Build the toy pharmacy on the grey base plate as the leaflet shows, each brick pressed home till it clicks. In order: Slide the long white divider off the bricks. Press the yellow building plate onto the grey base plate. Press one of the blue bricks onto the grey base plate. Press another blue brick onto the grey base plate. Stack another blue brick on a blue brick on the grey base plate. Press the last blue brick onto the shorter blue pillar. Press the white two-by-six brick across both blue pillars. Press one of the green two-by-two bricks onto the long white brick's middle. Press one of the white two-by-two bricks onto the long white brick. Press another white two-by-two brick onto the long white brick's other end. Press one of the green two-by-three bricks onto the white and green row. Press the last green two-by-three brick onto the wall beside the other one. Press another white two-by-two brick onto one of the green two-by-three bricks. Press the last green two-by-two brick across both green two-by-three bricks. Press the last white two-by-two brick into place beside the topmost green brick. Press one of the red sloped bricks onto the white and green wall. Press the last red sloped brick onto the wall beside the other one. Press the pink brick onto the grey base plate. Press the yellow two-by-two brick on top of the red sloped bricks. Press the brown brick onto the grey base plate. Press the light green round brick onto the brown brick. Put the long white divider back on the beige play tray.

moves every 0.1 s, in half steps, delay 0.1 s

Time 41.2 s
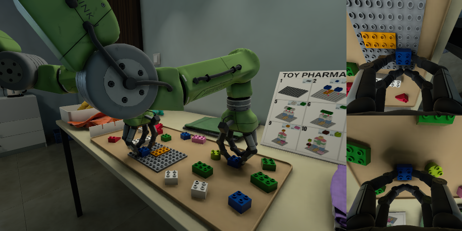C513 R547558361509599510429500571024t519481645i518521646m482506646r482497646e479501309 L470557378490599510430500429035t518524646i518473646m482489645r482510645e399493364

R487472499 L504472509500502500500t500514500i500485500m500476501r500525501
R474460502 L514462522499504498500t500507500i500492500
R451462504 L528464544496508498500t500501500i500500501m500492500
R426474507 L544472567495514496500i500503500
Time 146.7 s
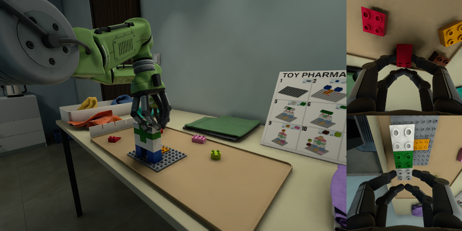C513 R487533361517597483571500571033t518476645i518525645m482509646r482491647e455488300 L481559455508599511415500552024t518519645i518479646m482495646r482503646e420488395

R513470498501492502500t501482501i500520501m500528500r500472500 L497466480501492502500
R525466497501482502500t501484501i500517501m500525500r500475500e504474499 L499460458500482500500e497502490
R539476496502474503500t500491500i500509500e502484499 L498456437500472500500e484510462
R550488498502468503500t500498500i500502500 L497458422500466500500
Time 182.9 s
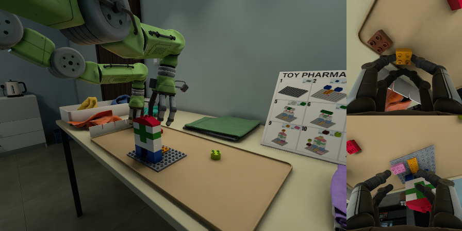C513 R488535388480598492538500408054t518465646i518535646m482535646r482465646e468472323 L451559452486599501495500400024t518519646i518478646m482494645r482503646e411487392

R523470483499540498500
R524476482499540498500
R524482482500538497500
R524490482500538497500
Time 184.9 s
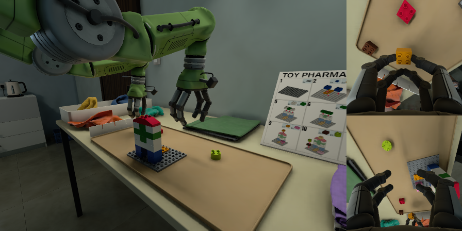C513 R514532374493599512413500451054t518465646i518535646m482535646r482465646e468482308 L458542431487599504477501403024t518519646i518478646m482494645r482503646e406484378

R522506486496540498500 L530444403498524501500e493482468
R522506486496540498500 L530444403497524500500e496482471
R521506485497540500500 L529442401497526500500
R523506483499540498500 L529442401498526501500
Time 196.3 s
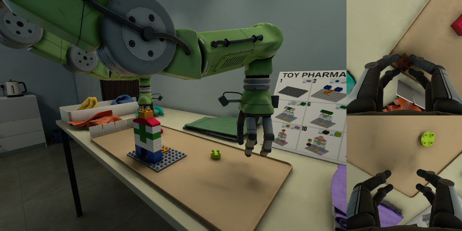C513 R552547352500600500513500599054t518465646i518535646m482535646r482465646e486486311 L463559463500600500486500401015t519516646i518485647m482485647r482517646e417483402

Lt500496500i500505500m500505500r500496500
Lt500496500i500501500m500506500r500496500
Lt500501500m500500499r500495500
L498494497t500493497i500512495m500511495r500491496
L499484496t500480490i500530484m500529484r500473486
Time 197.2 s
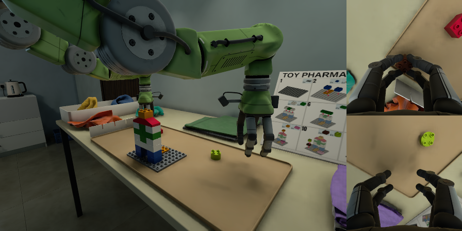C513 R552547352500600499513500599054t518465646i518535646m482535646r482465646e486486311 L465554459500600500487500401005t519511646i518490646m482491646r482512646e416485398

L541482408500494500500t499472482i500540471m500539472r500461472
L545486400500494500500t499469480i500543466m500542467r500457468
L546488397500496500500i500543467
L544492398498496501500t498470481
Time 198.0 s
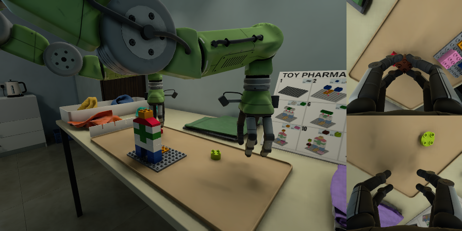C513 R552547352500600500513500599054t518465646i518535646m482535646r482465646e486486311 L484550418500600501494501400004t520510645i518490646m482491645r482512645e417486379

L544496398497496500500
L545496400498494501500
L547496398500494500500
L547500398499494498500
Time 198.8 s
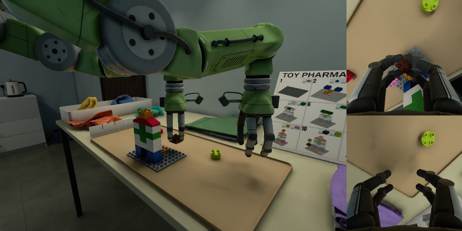C513 R552547352500600500513500599054t518465646i518535646m482535646r482465646e486486311 L503550377500600501501501400004t520510645i518490646m482491645r482512645e427482367

L497510462
L481522481
L478526494
L484520499
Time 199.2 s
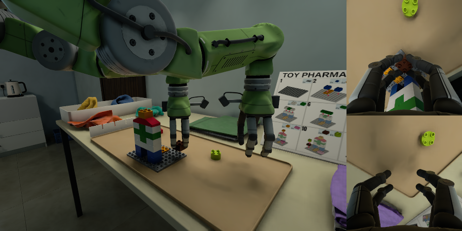C513 R552547352500600500513500599054t518465646i518535646m482535646r482465646e486486311 L502553371500600501502501400004t520510645i518490646m482491645r482512645e425483365

L493512500
L498508501
hold
hold
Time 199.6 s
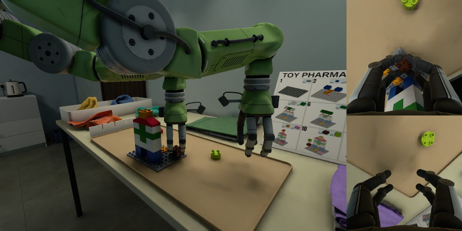C513 R552547352500600500513500599054t518465646i518535646m482535646r482465646e486486311 L501556371500600500502500400004t520510645i518490646m482491645r482512645e425484365

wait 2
Lt498471482i501544467m501542468r501457468
Li501544467m501542468r501457468
L497500500i501544467m501542468r501457468
Li501543467m501542468r501457468
Li501543467m501542468r501457468
Li501544467m501542468r501457468
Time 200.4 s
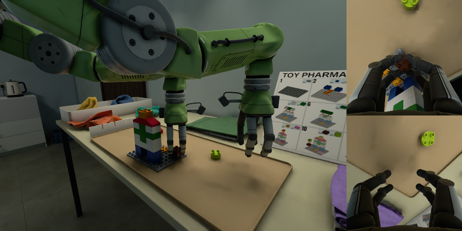C513 R552547352500600500513500599054t518465646i518535646m482535646r482465646e486486311 L501556370500600500502500400004t519510645i518490646m482491646r482512645e424484365

Li501544467m501542468r501457468
Li501544467m501542468r501457468
L497504502i501543467m501542468r501457468
L497506502500502500500i501544466m501542468r501457467
L496506501i501544466m501542468r501457467
L496504501i501544466m501542468r501457467
L494502499i501543467m501542468r501457468
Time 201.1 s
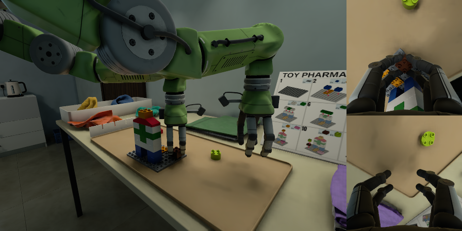C513 R552547352500600500513500599054t518465646i518535646m482535646r482465646e486486311 L501557371500600500501500400004t519510645i518490646m482491646r482512645e424484365

Li501543467m502542468r501457468
L498500497i502543467m502542468r502457468
Li502543467m502542468r502457468
L500500500i502543467m502542468r502457468
Li502543467m502542468r502457468
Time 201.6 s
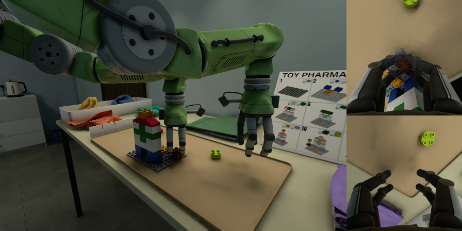C513 R552547352500600500513500599054t518465646i518535646m482535646r482465646e486486311 L501557371500600501501501400004t519510645i518490646m482491646r482511645e425484365

L500500503i502544466m502542468r502457467
L497500502i502544466m502542468r502457467
L496502501i502543466m502542468r502457467
L497504500i502543466m502542468r502457467
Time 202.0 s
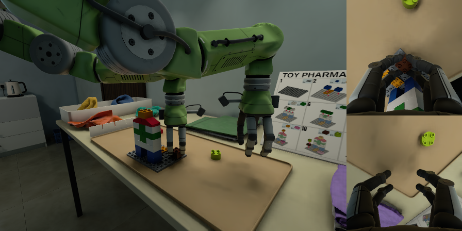C513 R552547352500600500513500599054t518465646i518535646m482535646r482465646e486486311 L501557371500600500501500400004t519510645i518490646m482491646r482512645e424484365

L497508500i502543467m502542468r502457467
L497512500i502543467m502542468r502457467
L497516500i502543467m502542468r502457467
L497516500i502543467m502542468r502457467
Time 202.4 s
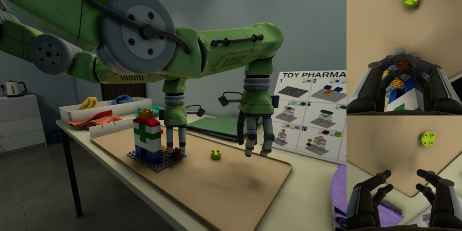C513 R552547352500600500513500599054t518465646i518535646m482535646r482465646e486486311 L501558371500600500501500400004t519510645i518490646m482491645r482512645e425485365

L497516500i502543467m502542469r502457468
L497518500i502543467m502542469r502457468
Lt499470481m500542467r500458469
hold
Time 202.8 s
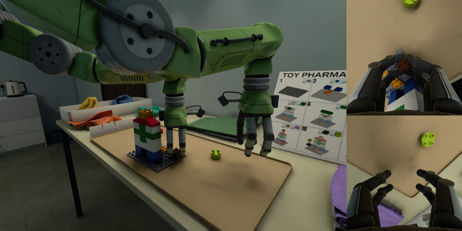C513 R551547352500600500513500599054t518465646i518535646m482535646r482465646e487486311 L501558371500600501501501400004t520510645i518490646m482491645r482512645e425485365

hold
L497510500t499484492i500525487m500524487r500476488
L497504500t499500500i500501500m500501500r500499500
L497500500t500501500i500499500m500499500r500501500
Lt500501500i500499500m500499500r500501500
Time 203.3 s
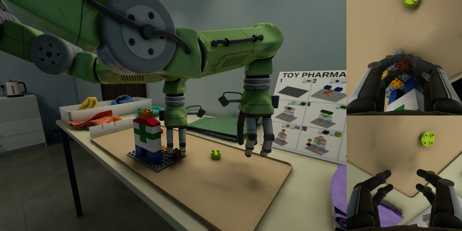C513 R552547352500600500513500599054t518465646i518535646m482535646r482465646e487486311 L501558371500600500501500400008t520513646i518488646m482489646r482514646e425485365

L497500500t500501500i500499500m500499500r500501500
L497498500t500502500i500498500m500498500r500502500
L497490500t499510500i500489500m500488500r500509500
L500476500t499513500i500486500m500485500r500512500
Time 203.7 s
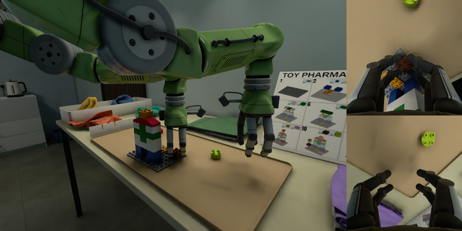C513 R552547352500600500513500599054t518465646i518535646m482535646r482465646e486486311 L501558371500600500501500400016t520517646i518485646m482486646r482517646e425484365

L510454500t499509501i500489500m500489500r500508501
L517438500t499502501i500496501m500496501r500503501
R492500506501500502500 L518424504500498500500
R485500513 L507420512500496500500i500501500m500501500r500499500
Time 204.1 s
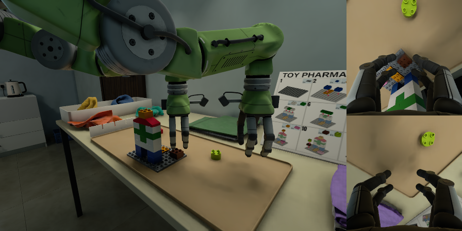C513 R551547352500600500513500599054t518465646i518535646m482535646r482465646e486486311 L504546371500600500502500400034t518525647i518475647m482475647r482525647e427480365

R473502527501500504500 L488412524500492500500
R462502540500500507500 L468408534498490501500
R454504552502500509500 L455410543498488501500
R449506555502500509500 L447420549500488500500
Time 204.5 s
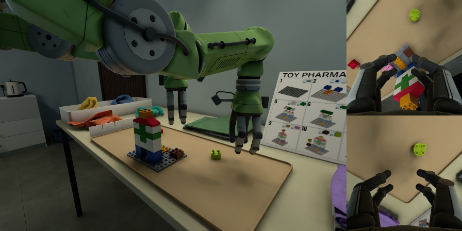C513 R545548360495600500513500599054t518465646i518535646m482535646r482465646e485486314 L500527377501600500508500400032t518524647i518476647m482476646r482524647e423473367

R452510550502500509500 L435444560501484502500
R464514539503500508500 L425470570500480503500
R478516521 L419498575500478503500
R490512510501500502500 L417516576501478502500
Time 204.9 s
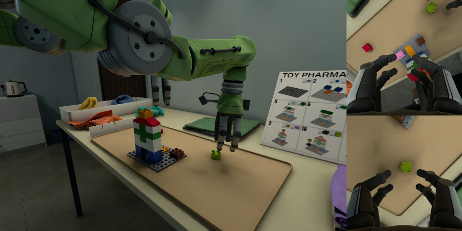C513 R537551368490599501513500599054t518465646i518535646m482535646r482465646e485486317 L485520391501600500521500402032t518524647i518476647m482476646r482524647e412471370

R494508502 L415526577501478502500
L417528576501478502500
L419530575501478502500
L419530575501478502500
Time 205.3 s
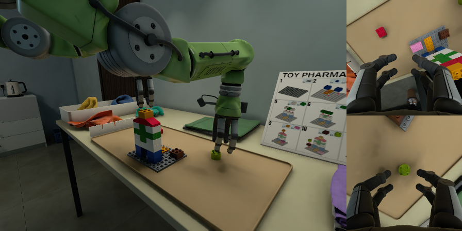C513 R537552369490599501513500599054t518465646i518535646m482535646r482465646e485487317 L469526407501600500536500407032t518524647i518476647m482476646r482524647e401474370

L419530575501478502500
L419528575501478502500
L419528575501480502500
L420528574500480500500
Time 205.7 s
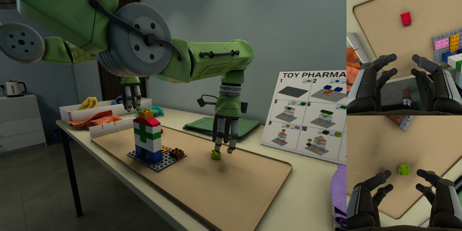C513 R537552369490599501513500599054t518465646i518535646m482535646r482465646e485487317 L452532423500600500550499414032t518524647i518476647m482476646r482524647e395476371

L419528572501478502500
L420528574503478500500
L422528573503480500500
L427526569501482502500
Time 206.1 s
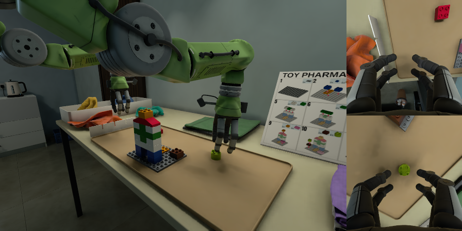C513 R537552369490599501513500599054t518465646i518535646m482535646r482465646e485487317 L435538439501600499563499422032t518524647i518476647m482476646r482524647e393479374

L439524555501484502500
L454524542503488500500
L473522525503492500500
L488518511
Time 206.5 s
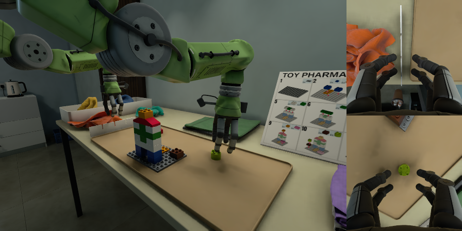C513 R537552369490599501513500599054t518465646i518535646m482535646r482465646e485487317 L425543448500600500570499428032t518524647i518476647m482476646r482524647e393481378

L496510501
hold
hold
hold
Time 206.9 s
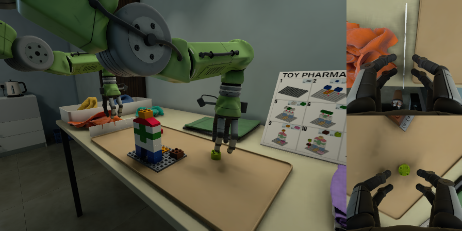C513 R537552369490599501513500599054t518465646i518535646m482535646r482465646e485487317 L425545449500600500570500429032t518524647i518476647m482476646r482524647e393481378

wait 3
R500500497 L500498497
hold
hold
R499498498
hold
R499506498t500505500i500495500m500496500r500505500 L499504498t500495500i500505500m500504500r500495500
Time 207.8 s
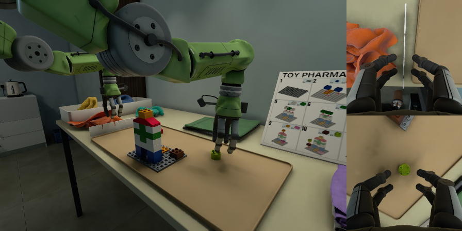C513 R537552369490599501513500599054t518465646i518535646m482535646r482465646e485487317 L425545448500600500570500429032t518524647i518476647m482476646r482524647e393481378

R500522500 L499512498
R502532499t500505500i500495500m500496500r500505500 L499520498t500499500i500502500m500501500r500498500
R502530499t500505500i500495500m500496500r500505500 L500526500t500493498i500510497m500510497r500489497
R499524498t500505500i500495500m500496500r500505500 L502530499t500499500i500501500m500502500r500499500
